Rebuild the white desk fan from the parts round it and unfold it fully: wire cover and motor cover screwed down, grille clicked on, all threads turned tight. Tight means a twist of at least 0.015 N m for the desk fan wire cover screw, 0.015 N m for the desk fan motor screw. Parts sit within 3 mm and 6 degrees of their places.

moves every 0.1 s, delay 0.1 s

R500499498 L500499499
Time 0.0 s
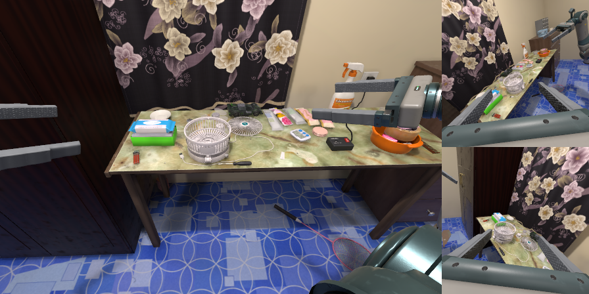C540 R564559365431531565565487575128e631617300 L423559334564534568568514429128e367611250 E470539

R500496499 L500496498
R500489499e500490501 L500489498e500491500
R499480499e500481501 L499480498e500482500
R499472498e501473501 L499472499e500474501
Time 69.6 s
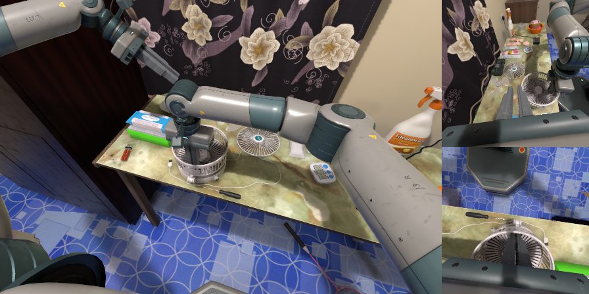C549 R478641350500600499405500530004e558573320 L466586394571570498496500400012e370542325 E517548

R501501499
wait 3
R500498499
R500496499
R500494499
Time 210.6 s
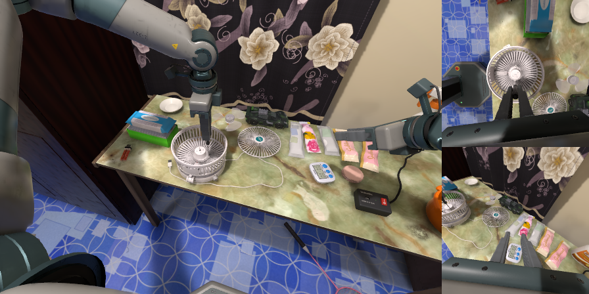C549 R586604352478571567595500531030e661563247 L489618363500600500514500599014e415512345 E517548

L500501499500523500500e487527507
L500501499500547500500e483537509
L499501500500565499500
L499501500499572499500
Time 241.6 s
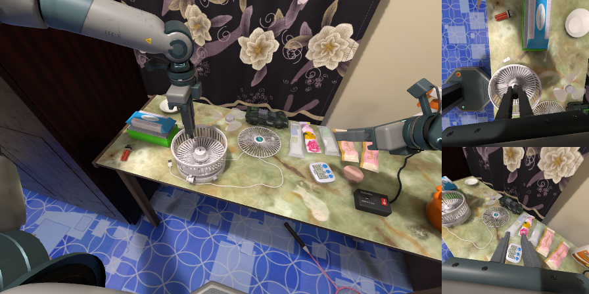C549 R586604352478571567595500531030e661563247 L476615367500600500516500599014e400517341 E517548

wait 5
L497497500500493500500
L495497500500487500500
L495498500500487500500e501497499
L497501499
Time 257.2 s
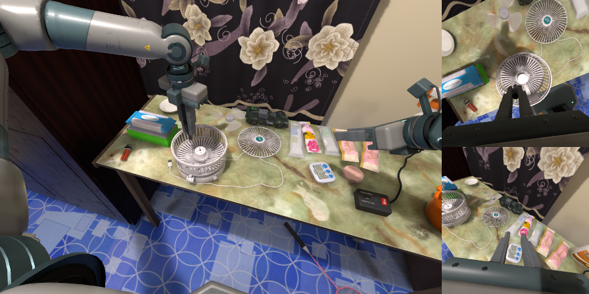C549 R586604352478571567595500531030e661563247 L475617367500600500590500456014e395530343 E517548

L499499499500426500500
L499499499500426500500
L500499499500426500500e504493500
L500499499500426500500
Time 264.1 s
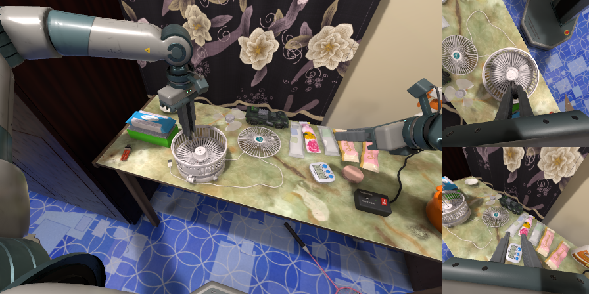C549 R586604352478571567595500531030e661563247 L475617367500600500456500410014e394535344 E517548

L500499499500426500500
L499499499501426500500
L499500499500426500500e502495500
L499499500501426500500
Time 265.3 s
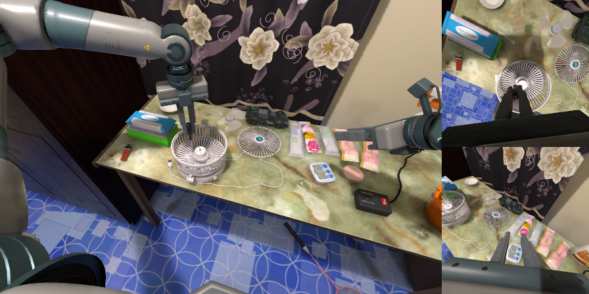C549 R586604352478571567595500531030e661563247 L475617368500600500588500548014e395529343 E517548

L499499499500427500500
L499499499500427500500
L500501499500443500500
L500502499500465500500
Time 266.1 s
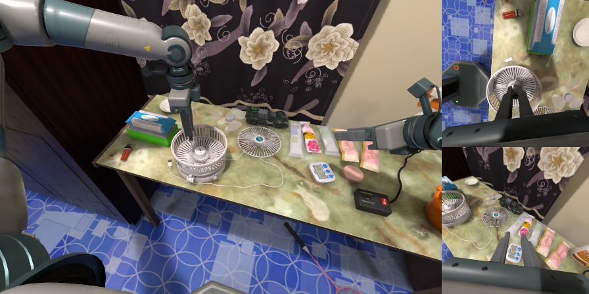C549 R586604352478571567595500531030e661563247 L474618367500600500504500600014e396527343 E517548

L500502499
L500502499
hold
hold
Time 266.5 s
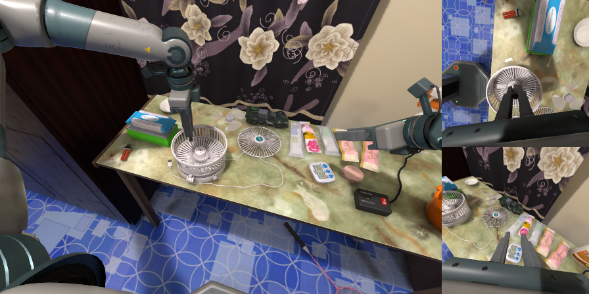C549 R586604352478571567595500531030e661563247 L474618368500600500504500600014e396528343 E517548

L500502499500524500500e503501502
L500503500500547500500
L500503500500566500500
L499503499500572500500e500508502
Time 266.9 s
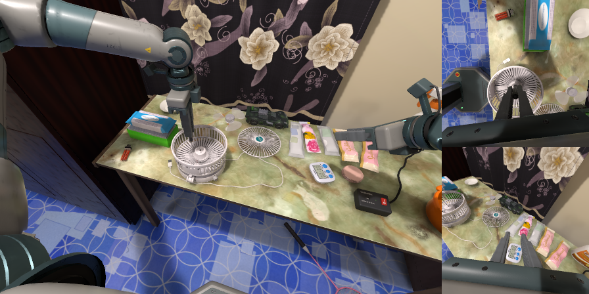C549 R586604352478571567595500531030e661564247 L475619368500600500533500594014e397528343 E517548

L499503499500574499500
L499503499500574499500
L499503499500574500500e500509502
L500503499500575500500
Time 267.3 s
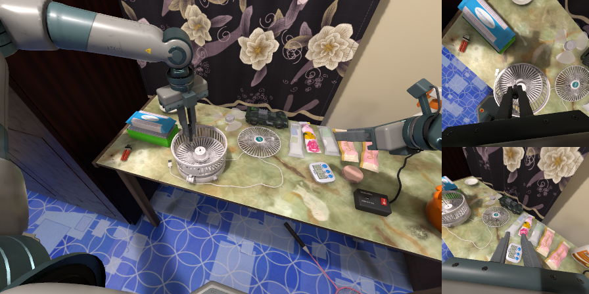C549 R586604352478571567595500531030e661564247 L475619368500600500587500549014e396530343 E517548

L500503499500575500500e501506502
L499503499500575500500
L499503499500575500500
L499503499500575500500e498508501
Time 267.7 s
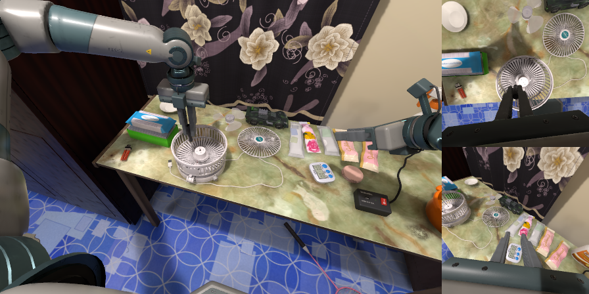C549 R586604352478571567595500531030e661563247 L475619368500600500591500458014e395532344 E517548

L499503499500575500500
L499503499500575500500e500506501
L499503499500575500500
L499503499500575500500
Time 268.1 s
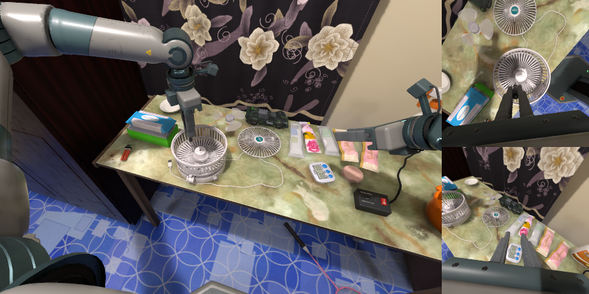C549 R586604352478571567595500531030e661563247 L475619368500600500539500408014e395534344 E517548

L499503499500575500500e499506501
L499503499500575500500
L499503499500575500500
L499504499500574500500e499507501
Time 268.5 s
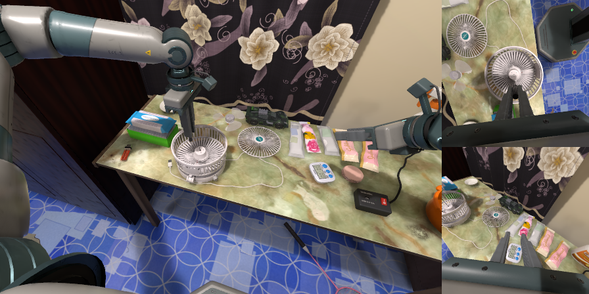C549 R586604352478571567595500531030e661563248 L475619368500600500449500414014e394535344 E517548

L499504499500575500500e500506501
L499504499500575500500e500505501
L499504500500573500500e499506501
L499504500500554500500
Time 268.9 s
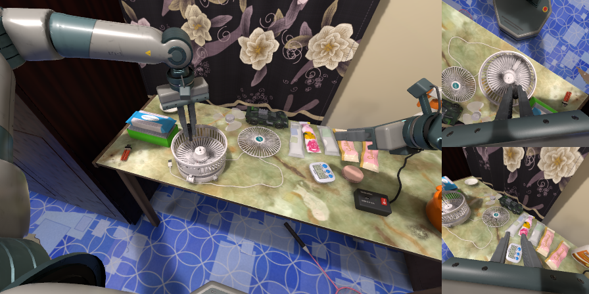C549 R586604352478571567595500531030e661563248 L475618368500600500404500471014e394536344 E517548

L499504500500531500500
hold
hold
hold
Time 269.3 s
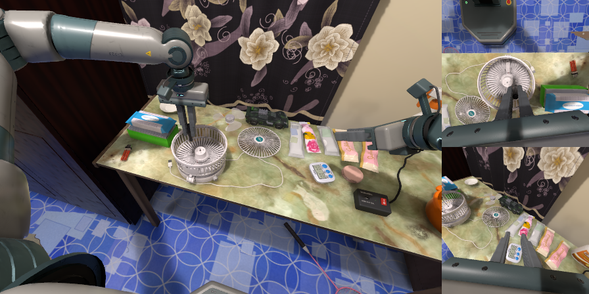C549 R586604352478571567595500531030e661564248 L475619368500600500401500516014e394537344 E517548

hold
hold
R492497498502489490500 L499478499
R484496496505479481500 L501454499500501499500
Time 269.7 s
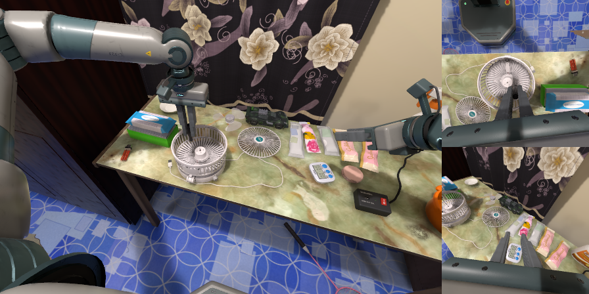C549 R586604352478571567595500531030e661563248 L475619368500600500402500517014e394537344 E517548

R478494494507471473500e495486517 L514434496499501496500e505471496
R476493492507468471500 L530433490497501493500e513471500
R476493492507468470500 L549442485495501489500e521477505
R477494493507468470500 L563454482493502485500e528487510
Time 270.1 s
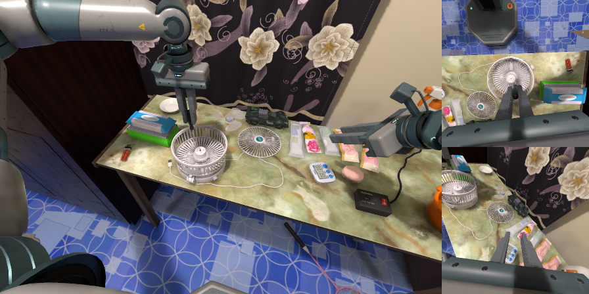C549 R580602350478572566580475554030e660560251 L478602366503600499402504518014e395530342 E517548

R477494493507468470500 L573468480492502482500e531496513
R477494493508468470500 L578479479492502480500e532505515
R477494493508468470500 L581490478492502480500e534513517
R477494493508468470500 L581499477491502480500e535520518
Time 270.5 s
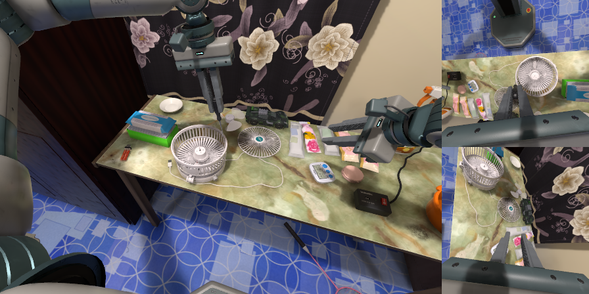C549 R572600348480574564537445575030e656553260 L504589360523597490405525519014e407527347 E517548

R478494494507468469500 L579512478491502480500e535528518
R477494494507469469500 L572522481492502481500
R477494494507469469500 L550521486495501486500
R477493493507469469500
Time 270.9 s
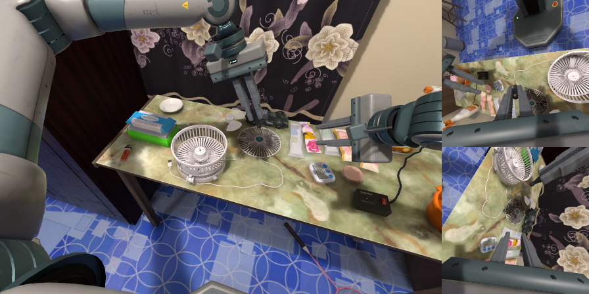C549 R565599346482575564494434575030e653548266 L527592354540589481412544518014e416533352 E517548

R478493493507469469500
R477493493507469469500 L501500498
R478494494507470468500e477472527
R478494495507470468500e476469526
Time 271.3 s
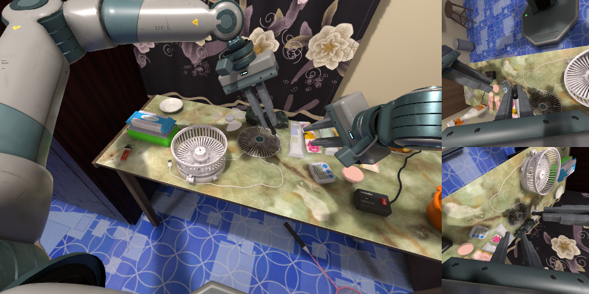C549 R558597344486575565446439559030e648541274 L533595352546586479415550518014e418538353 E517548

R479493495507470468500
R478493494506470468500
R478493494506471467500
R478493494506471467500
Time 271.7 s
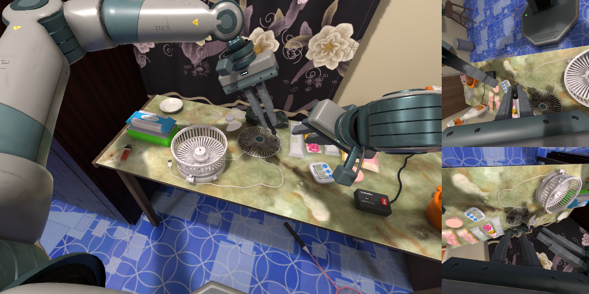C549 R550595343491574567409466526030e636528285 L533595352546586479415550517014e418538353 E517548

R479493495506472466500
R479493494506472466500e460464522
R479492494506472466500e456463520
R479494496505473466500e455465519
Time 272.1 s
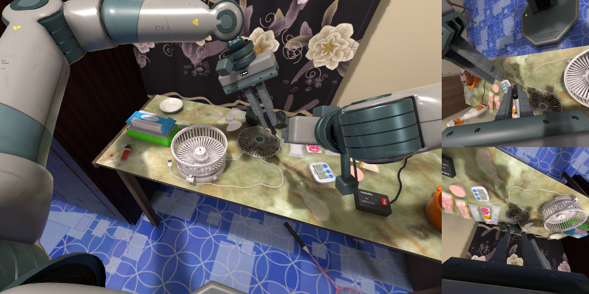C549 R544593341496571570400498497030e627519291 L533595352546586479415550517014e418537353 E517548

R483502504504477471500e460477518
R487509512504482477500e468491517
R492510513502489486500e481499512
R496506508
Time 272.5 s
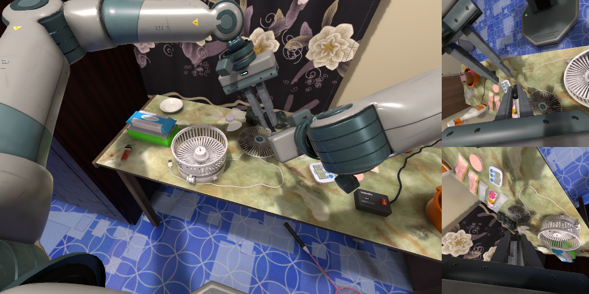C549 R538594343501568574412535469030e612510298 L533595352546586479415550518014e418538353 E517548

R499502502
hold
hold
hold
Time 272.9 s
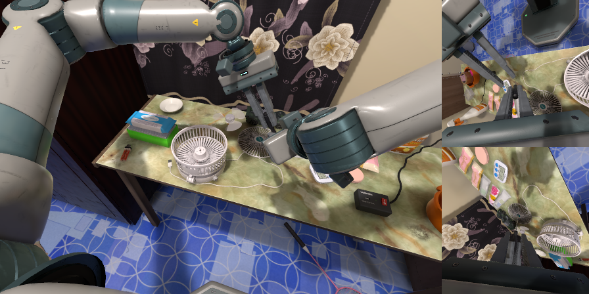C549 R537595344501567574414538467030e611510299 L533595352546586479415550517014e418538353 E517548

hold
R500507507501500500500
R500514514
R500517516
R500514514
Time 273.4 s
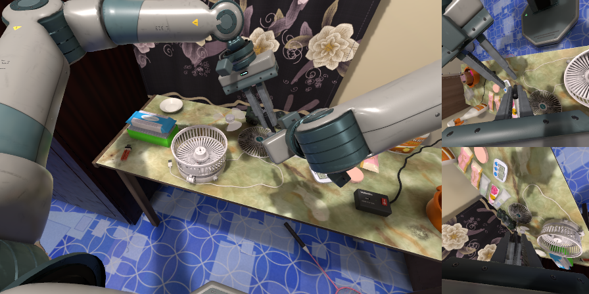C549 R537598347501567574414538467030e611514301 L533595352546586479415550517014e418538353 E517548

R500509509
R500506506
hold
hold
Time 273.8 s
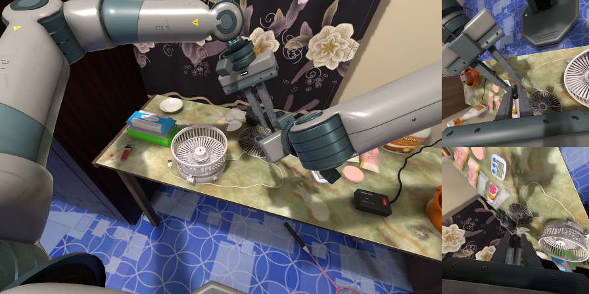C549 R537601351501567574414539467030e611517302 L533595352546586479415550517014e418538353 E517548

R500500499
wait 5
R501500498
hold
hold
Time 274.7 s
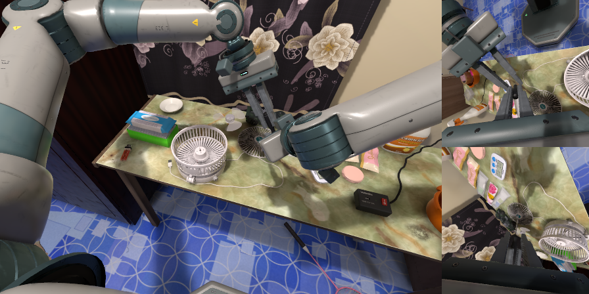C549 R537602351501567574414538467030e611517302 L533595352546586479415550517014e418538353 E517548

R500499499
hold
hold
R500499499500500500492
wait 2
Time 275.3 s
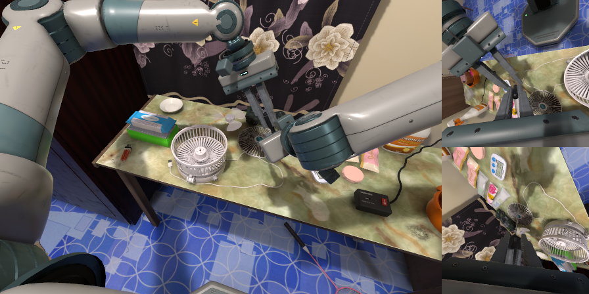C549 R537602351501567574414538467028e611517302 L533595352546586479415550517014e418538353 E517548

R500499499501500500492
hold
R500499498500500500494
hold
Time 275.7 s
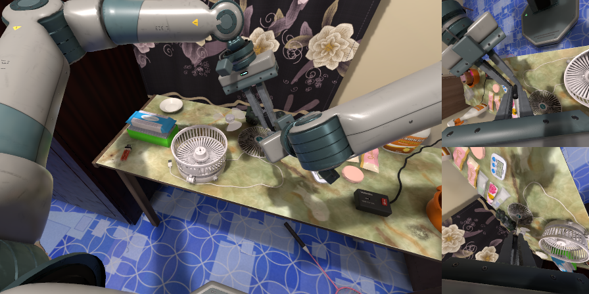C549 R537602351501566575414539467012e611517302 L533595352546586479415550517014e418538353 E517548

hold
R500499499
R500499499500500500495
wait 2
L500500499500500500514
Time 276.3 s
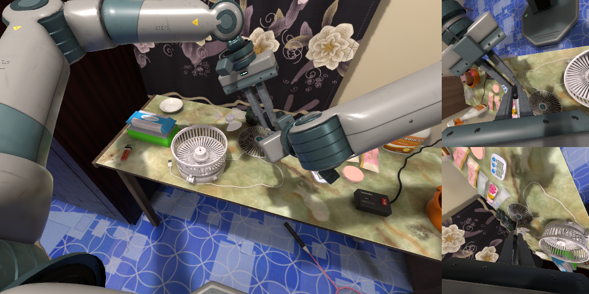C549 R537602351501567575414539467011e611517302 L533595352546586479415550517014e418538353 E517548

hold
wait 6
L501499498
hold
hold
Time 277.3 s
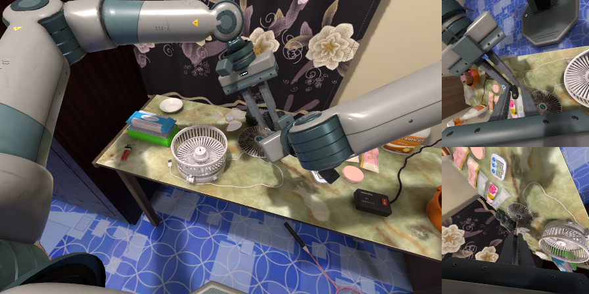C549 R537602351501567574414539467011e611517302 L533595352546586478415550517028e418538353 E517548

hold
hold
L489477504
L479458510499498500500
L479455514494489500500
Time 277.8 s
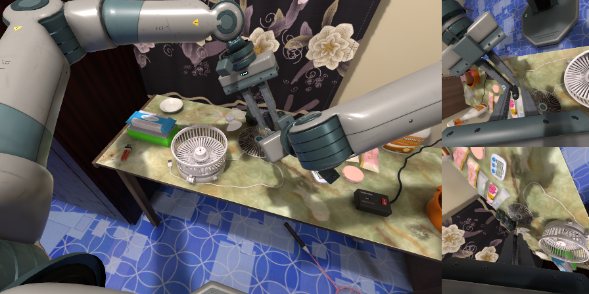C549 R537602351501567574414539467011e611517302 L533594352546586478415550517028e418537353 E517548

R499500498500502502500 L488470513487480500500e486490494
R494507496497508510500 L499488513482471500500
R488515494493516520500 L507498514479466500500
R482521491490522528500 L510502515478464500500
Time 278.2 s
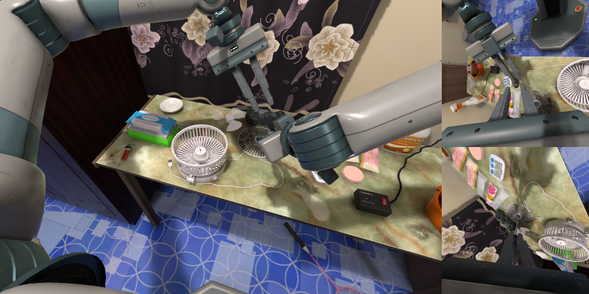C549 R537602351501567574412536469011e611518302 L528583357551583478414551496028e412533351 E517548

R480522491489525531500 L510503515477463500500
R479522490488526531500 L509503514477463499500e493502498
R479522489487527530500 L509504514477463499500e495499498
R479522489486527529500 L510503514477463499500
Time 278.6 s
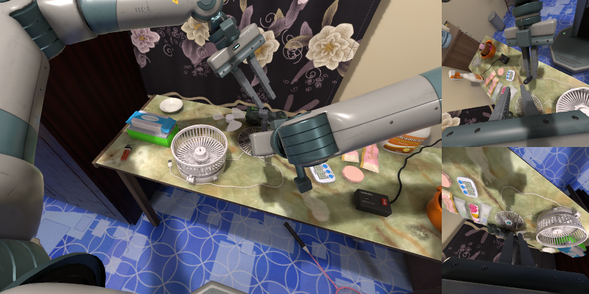C549 R530611347496577564400498496011e613534306 L531584363561577481429542444028e409534349 E517548

R479522489486528528500e503540505 L510503515477463500500
R480521490485529527500 L509503515477463500500
R480521490485529526500 L509504516477463500500
R479521490484530525500 L508504516477463500500
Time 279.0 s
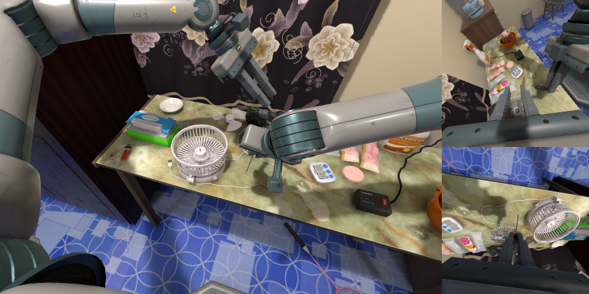C549 R524617345490583554408472526011e613544307 L534586367567573487455525414028e408532349 E517548

R479521489484530525500 L508504515479465500500
R480520489483531524500 L506503510485475500500
R480520489482531523500 L504501504492486500500
R480520490481531521500
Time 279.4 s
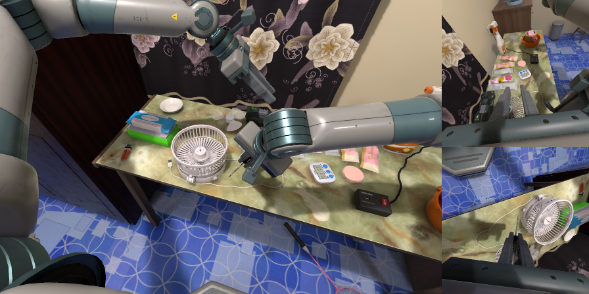C549 R517624341482589542433458561011e613558308 L536587373570571496492503400028e409528348 E517548

R479520490481531520500
R480519490480532519500e497538496
R480519489480532519500e495536495 L500498499
R480519489479532518500e495536494
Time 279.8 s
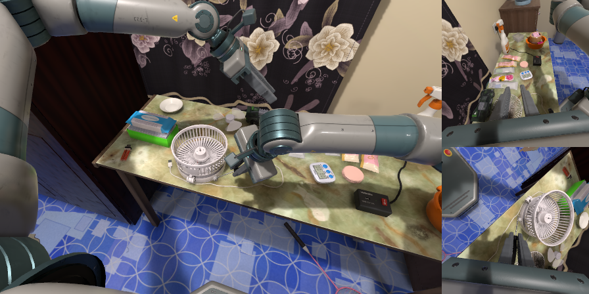C549 R510631339474592530470463588011e611571307 L537587373571571498497500400028e409527348 E517548

R480519490478532517500
R480522490478531516500
R481526491479529514500
R487534493485521510500
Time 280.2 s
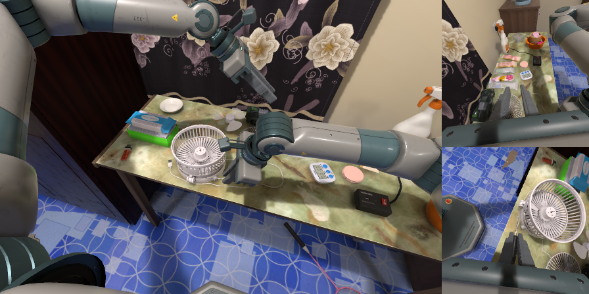C549 R502639335464592516515489598011e609586304 L537587373571571498497500400028e409527348 E517548

R493538495
R498530497497504502500
R500517498
hold
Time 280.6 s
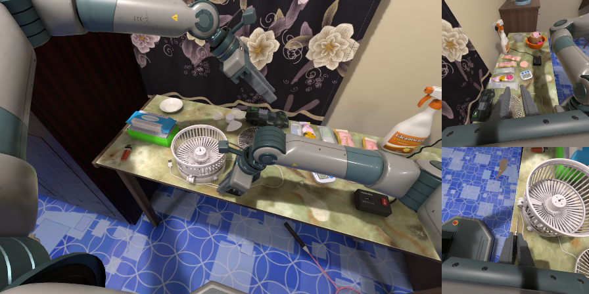C549 R500650334460591512529500596011e608595301 L537587373571571498497500400028e409527348 E517548

hold
hold
hold
R500502499
R500504499500501500500
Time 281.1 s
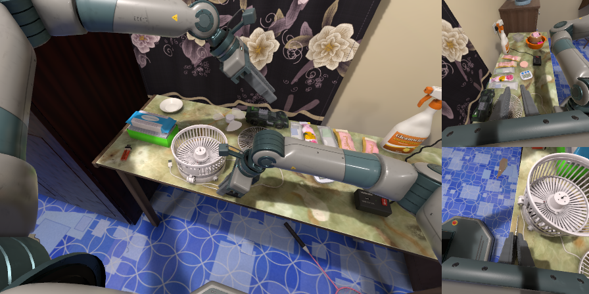C549 R500651334460591512529500596011e608595301 L537587373571571498497500400028e409527348 E517548

R499506499
R499505500
R499504500
R500503500
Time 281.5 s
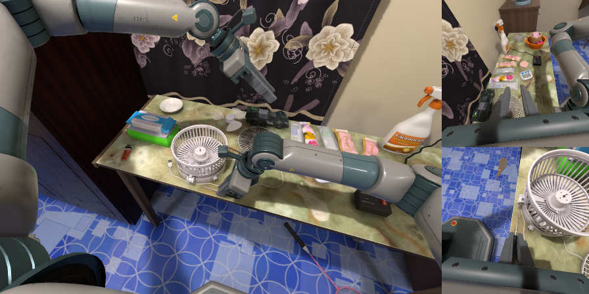C549 R499653334460591512530500595011e607596301 L537587373571571498497500400028e409527348 E517548

hold
hold
R501501499500500501513
hold
